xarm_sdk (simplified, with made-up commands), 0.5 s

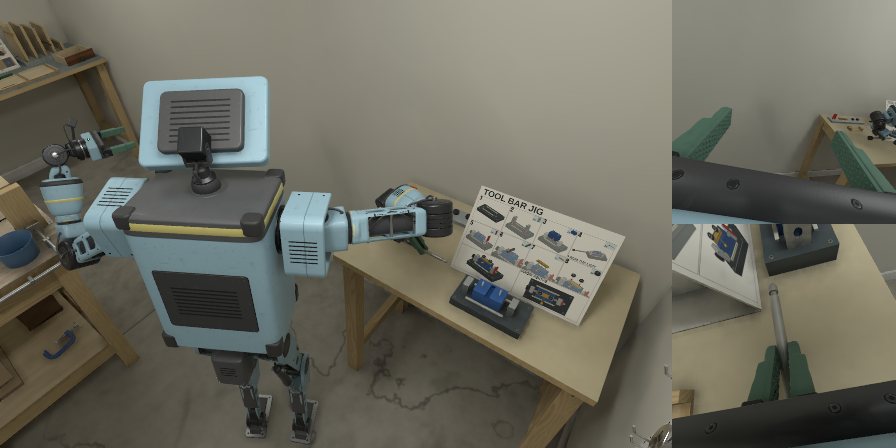R 277 -569 57, -36 -61 -71, -86 51 -1, 11. L 363 433 423, 68 -72 -9, -73 -69 -1, 110. Base. Camera -735 -438 1125, 72 12 -69, 12 -99 -5
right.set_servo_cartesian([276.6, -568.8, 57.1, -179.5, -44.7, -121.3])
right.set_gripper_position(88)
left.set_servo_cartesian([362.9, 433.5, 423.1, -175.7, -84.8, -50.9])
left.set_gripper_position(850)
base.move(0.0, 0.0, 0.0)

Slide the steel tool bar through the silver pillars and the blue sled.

right.set_servo_cartesian([203.5, -605.0, 52.6, -179.9, -45.0, -121.4])
right.set_gripper_position(0)
left.set_servo_cartesian([362.6, 433.7, 423.5, -175.2, -84.8, -51.3])
base.move(-0.2, 0.0, 0.0)
